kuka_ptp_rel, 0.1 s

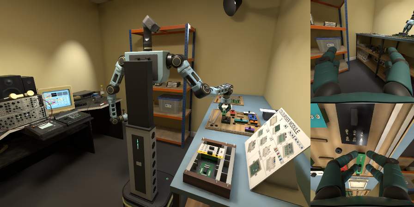R joints 1 36 24 75 41 -80 -126, 419 -556 932, 25 3 -97, -13 99 0, 17, tips 18 -16 131, 19 17 131, -19 16 131, -19 -17 131. L joints -9 35 -79 38 48 96 88, 207 264 846, 83 -54 10, -55 -83 4, 112, tips 19 66 131, 19 -66 131, -19 -66 131, -19 66 131. Torso joints 881. Base. Camera -1053 -593 1401, 86 43 -28, 44 -90 -2

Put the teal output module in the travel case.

R: PTP_REL {A1 0.02, A2 0.05, A3 0.07, A4 -0.21, A5 0.09, A6 0.06, A7 -0.18}
R: GRIP(16.8)
L: PTP_REL {A1 -0.05, A2 0.03, A3 0.00, A4 0.18, A5 -0.01, A6 -0.07, A7 -0.19}
SET_base({forward -6.5, left -18.5, turn_left 0.00})
